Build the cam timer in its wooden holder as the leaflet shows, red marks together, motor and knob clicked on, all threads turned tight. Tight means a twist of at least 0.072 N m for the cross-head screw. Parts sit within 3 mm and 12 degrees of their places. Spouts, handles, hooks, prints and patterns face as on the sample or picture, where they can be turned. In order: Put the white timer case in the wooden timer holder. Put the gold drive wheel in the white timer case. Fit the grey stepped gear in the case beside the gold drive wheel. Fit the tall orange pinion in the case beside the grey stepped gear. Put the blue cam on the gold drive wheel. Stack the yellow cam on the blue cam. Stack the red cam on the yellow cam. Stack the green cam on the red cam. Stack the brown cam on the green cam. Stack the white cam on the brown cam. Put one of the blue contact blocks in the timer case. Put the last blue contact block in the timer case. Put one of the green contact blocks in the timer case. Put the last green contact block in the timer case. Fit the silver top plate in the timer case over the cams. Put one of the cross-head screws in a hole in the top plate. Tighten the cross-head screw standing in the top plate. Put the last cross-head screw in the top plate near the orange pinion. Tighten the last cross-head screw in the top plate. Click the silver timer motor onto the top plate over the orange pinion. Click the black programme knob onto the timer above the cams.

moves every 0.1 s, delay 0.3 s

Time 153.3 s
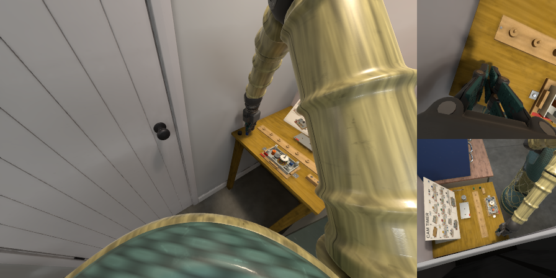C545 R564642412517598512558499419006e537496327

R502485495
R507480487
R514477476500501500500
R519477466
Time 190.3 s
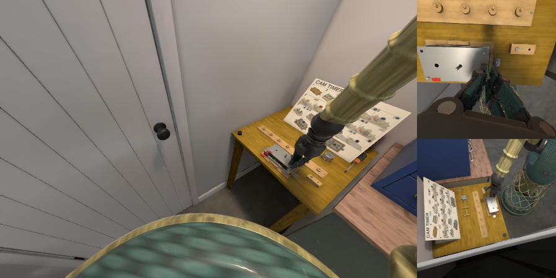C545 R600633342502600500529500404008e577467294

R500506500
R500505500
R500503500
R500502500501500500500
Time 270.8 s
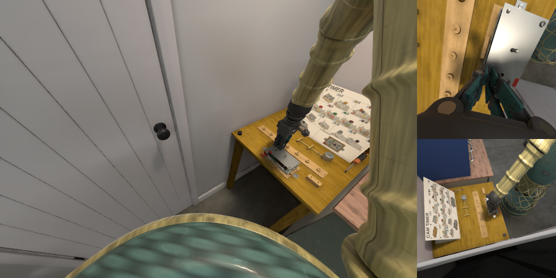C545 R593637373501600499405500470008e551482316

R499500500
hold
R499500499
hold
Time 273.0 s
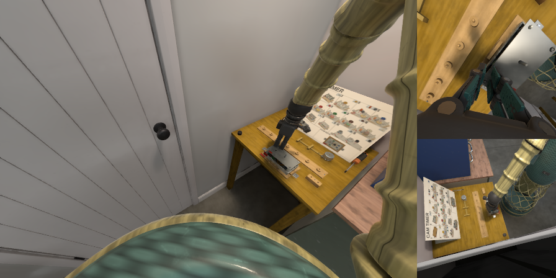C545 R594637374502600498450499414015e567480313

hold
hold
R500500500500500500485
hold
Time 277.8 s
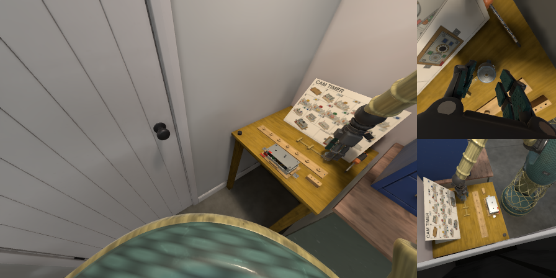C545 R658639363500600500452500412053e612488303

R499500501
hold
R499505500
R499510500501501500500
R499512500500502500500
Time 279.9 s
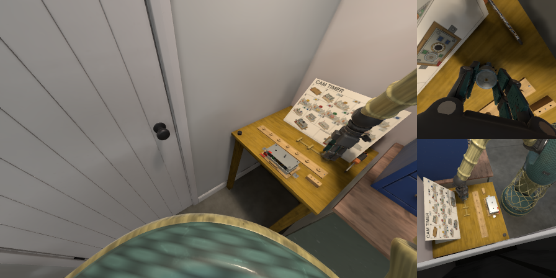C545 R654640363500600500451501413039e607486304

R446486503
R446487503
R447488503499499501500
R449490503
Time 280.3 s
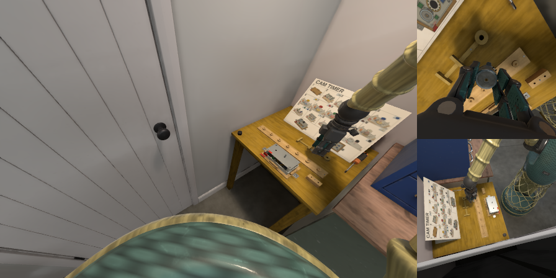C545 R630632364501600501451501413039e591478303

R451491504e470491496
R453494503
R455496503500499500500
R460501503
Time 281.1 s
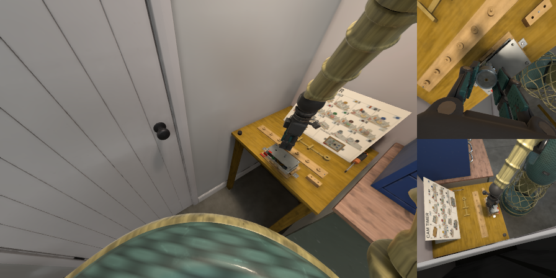C545 R592627367502600500453501412039e563472304

R500502500
hold
hold
hold
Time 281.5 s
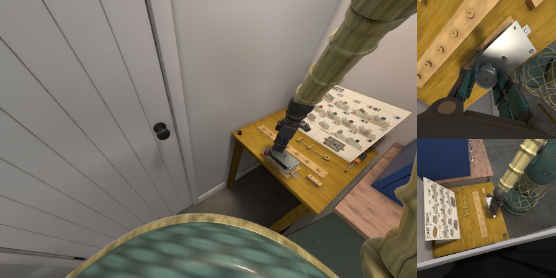C545 R588631367501600500453500412039e562473305

hold
R500499499
hold
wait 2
R499503500
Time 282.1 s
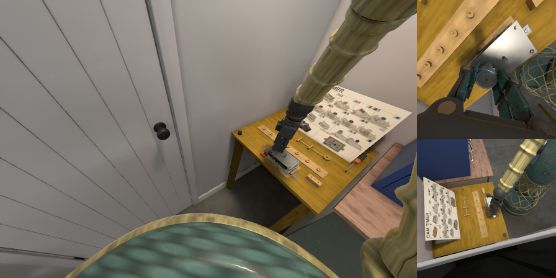C545 R588631367501600500453500412039e563473305

R499507500501500500500
R499508500
R499506500
hold
hold
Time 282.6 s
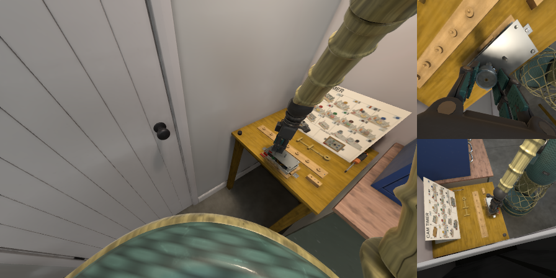C545 R588634367501600501453501412039e563474307

hold
hold
R499502500
R499504500
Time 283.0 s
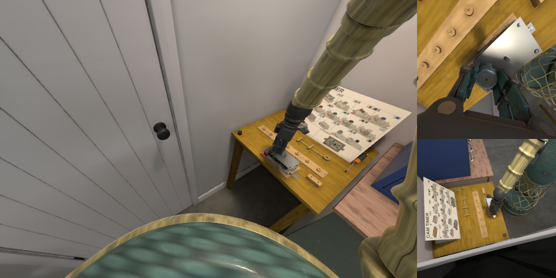C545 R588634367501600501453501412039e563475307

R499506500
R499510500
R499513500
R499515500
hold
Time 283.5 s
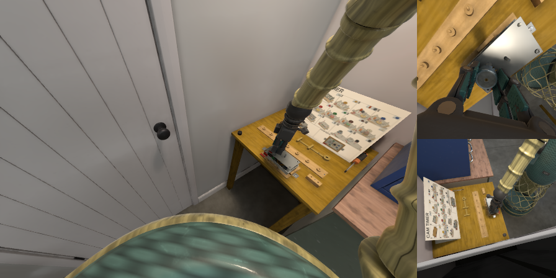C545 R588635367501600501453502412039e564475308

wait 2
R499512500
R499509500
R499505500
R498501500
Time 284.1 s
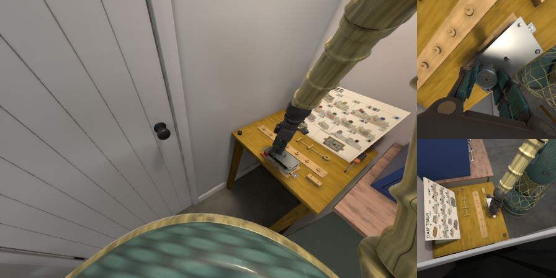C545 R588635368501600501453502412039e564475309

R498498500
R499495500
hold
hold
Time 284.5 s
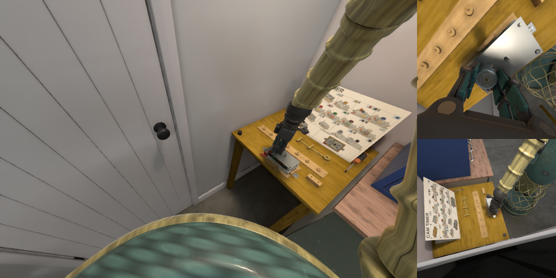C545 R588635367501600501453502412039e563475307

hold
hold
hold
hold
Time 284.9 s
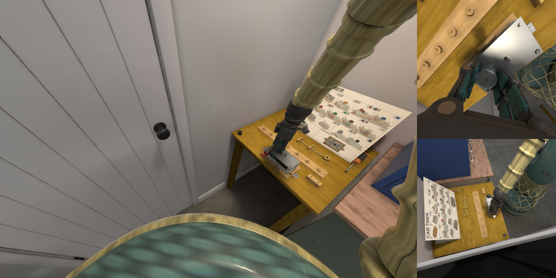C545 R588634367501600501453502412039e563474307

R499501499
R499502499
hold
R500500500
hold
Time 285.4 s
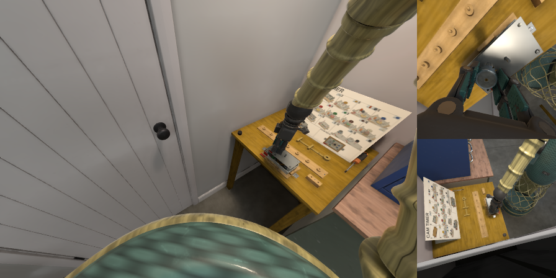C545 R588635367501600501453502412039e563475307

hold
R499500499500500501510
R499500499500500501508
hold
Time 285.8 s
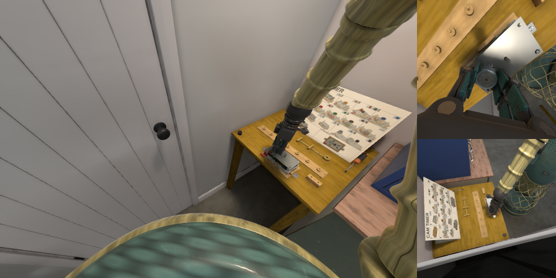C545 R588635367501600501453501412039e563475308

hold
R500497501e502498499
R500492500e501496495
R498486502500498500500e498493491
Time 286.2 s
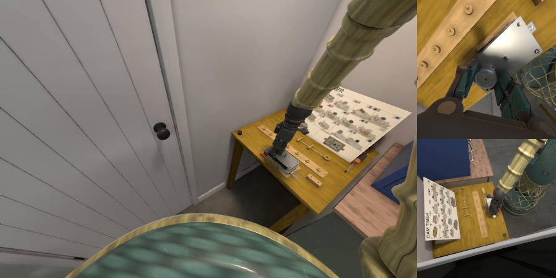C545 R588635367500600501453501412048e564475307

R493480507500495500500e495491489
R485482517501489500488e495494493
R475491529503481500500e498501502
R469501536503475500500e501508511
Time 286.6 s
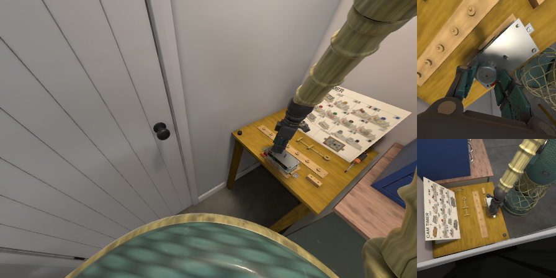C545 R586628369500600501458501409048e563472304

R467507539504474500500e504513516
R467510538504474500500e505516518
R467511537504475500500e506517519
R469512536504476500500
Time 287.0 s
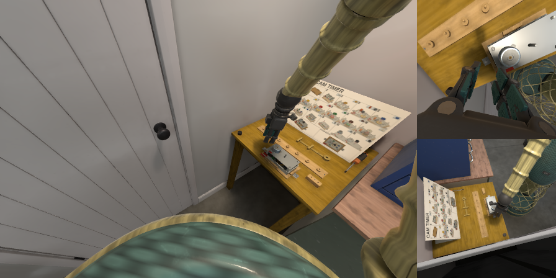C545 R573629385499600506493506400036e563475308

R471512534504477501500
R472512531503478501500
R474513529503480500500
R477514525503483500500
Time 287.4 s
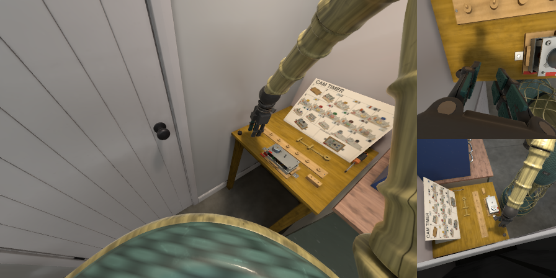C545 R561633398497600509524510403036e565483316

R482513519503486500500
R490511512502491501500
R495511505501496501500
R499508502
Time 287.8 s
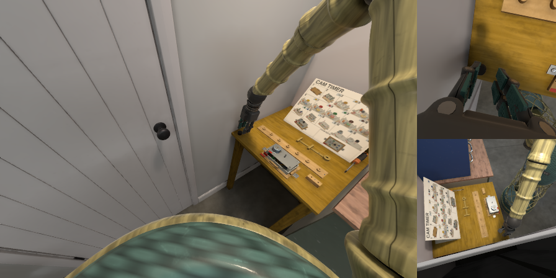C545 R552639409494599512549513414036e566491324

R499504500
hold
hold
R501500500
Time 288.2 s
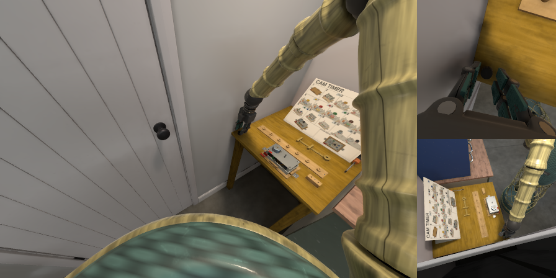C545 R550642411493599512552514416036e567494326

R501500500
hold
hold
R499502500
R499505501
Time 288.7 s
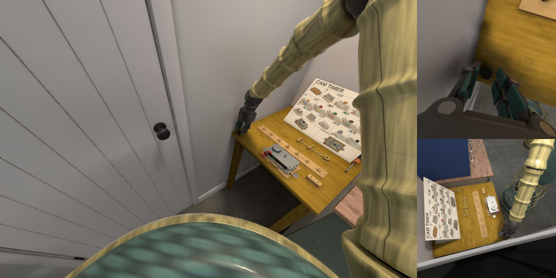C545 R551642411493599512552514415036e567494326

R499510501
R499512501
R500511500
R500507500
R500504499
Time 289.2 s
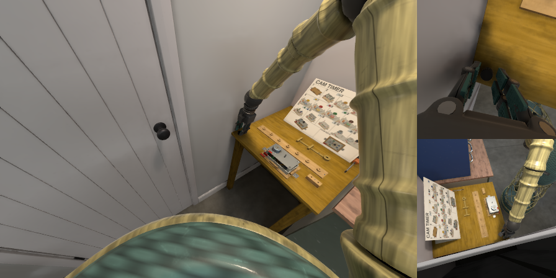C545 R550646411493599512552514415036e567496328

hold
hold
R499499500500500500479
hold
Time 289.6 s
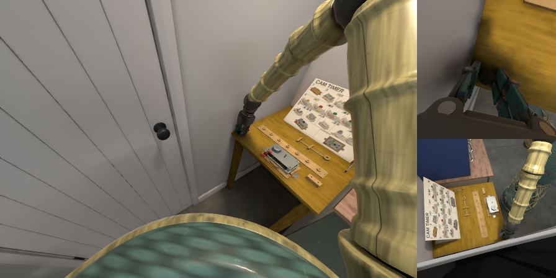C545 R550648411493599512552514415036e567498329

hold
hold
R501500500
R501496500
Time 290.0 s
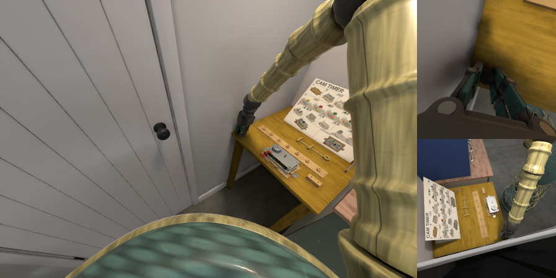C545 R550648411493599512552514415024e567497329

R501491499
R504487495
R508485490
R514484483499500499500
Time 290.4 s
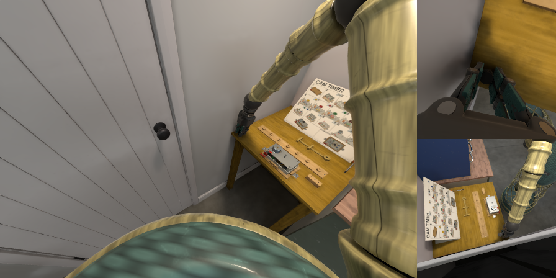C545 R550646411493599512551514415024e567496328

R519484475498500499500
R525482468497500499500e516478477
R530481463497500498500e519476474
R532482461497500498500e518476472
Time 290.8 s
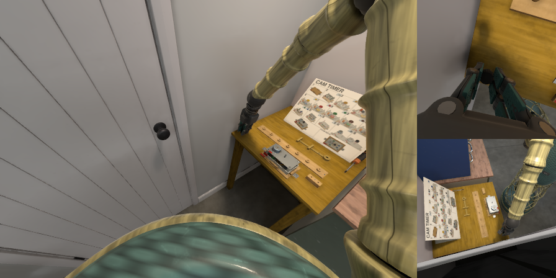C545 R555641405494599512552513415024e570489322

R532483460497500498500
R532484460497499498500
R532484461497499498500
R531486461496500498500
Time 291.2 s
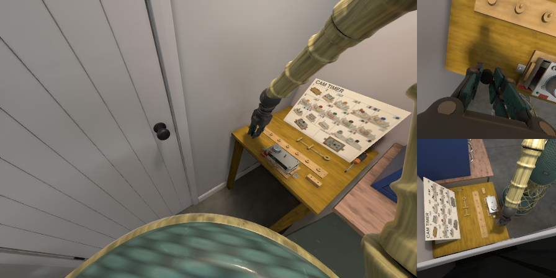C545 R569632387496600508552509415024e578479310

R530488463
R529490465497500498500
R527493466497500498500
R524498469497500498500e511493483
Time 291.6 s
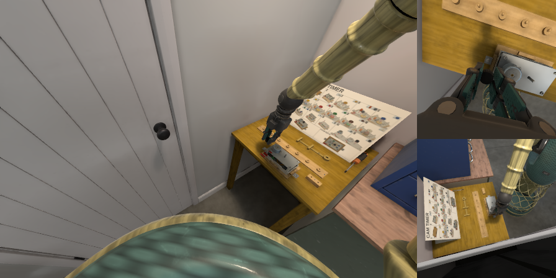C545 R581627372498600505553505415024e584471297

R521503475
R514509484498500499500
R506511493
R500507499
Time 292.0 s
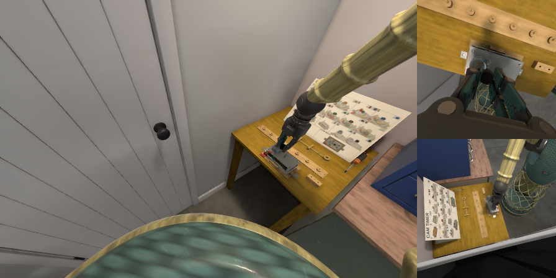C545 R593624359500600501553501415024e589468289

hold
hold
hold
R500500500
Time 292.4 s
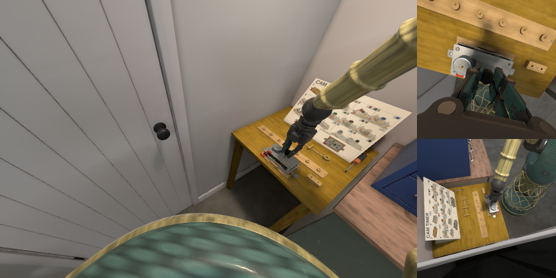C545 R595628355501600500553500415024e589469291

hold
R499500500
hold
hold
hold
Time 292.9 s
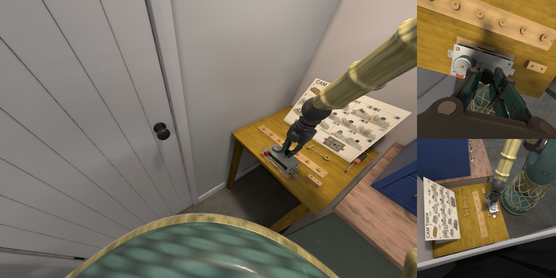C545 R595628356501600500553500415024e589469291

R500501500502500501500
R500502500505500502500
R500504500505500503500
R500505500503500502500
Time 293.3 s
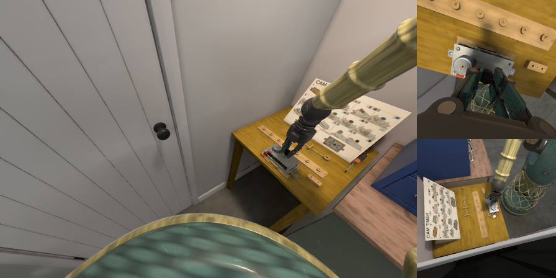C545 R595628356500600501553501415024e590469291

R499507500502500501500
R499506500
R500506500500500500500
R500506500
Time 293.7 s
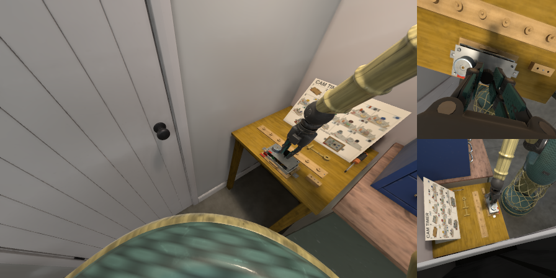C545 R595630356497600507553507415024e594470290

R500507500
R499508500
R499512500
R500515500
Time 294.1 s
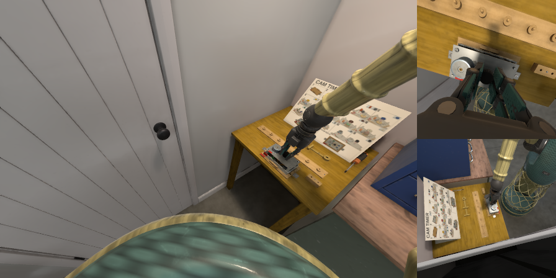C545 R595632356497600507553507415024e595471292

R499514500
hold
hold
R499512500
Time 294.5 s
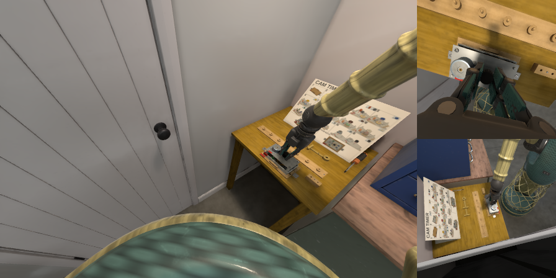C545 R595633356498600507552507415024e594472293

R499509500
R499505500
R499501500
R499498500
R499496500
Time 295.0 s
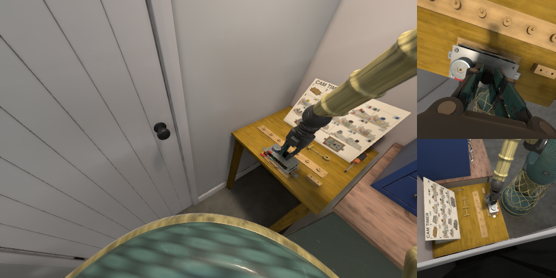C545 R595633356498600507552507415024e594471292

R499495500
hold
hold
hold
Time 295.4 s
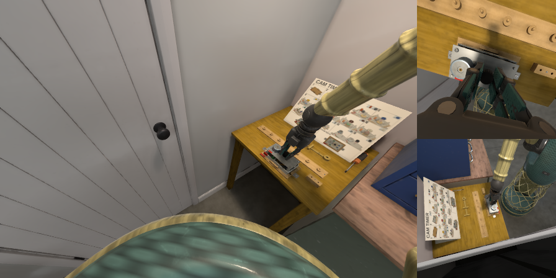C545 R595632356498600506552507415024e593471291

hold
R499499499
R499501499
R499502499
R499501500
R499500500
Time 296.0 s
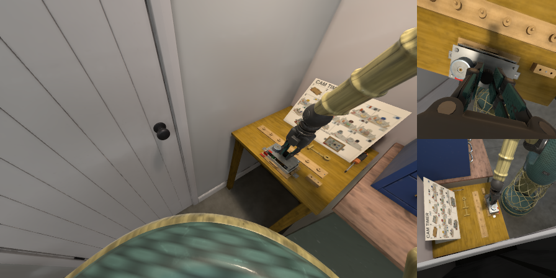C545 R595632356498600507552507415024e593471292

hold
hold
R499500500500500501510
R499500500500500501508
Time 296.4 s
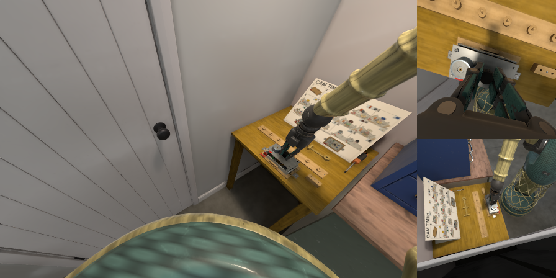C545 R595633356498600507553507415024e593471292

hold
hold
R500497499
R500491499
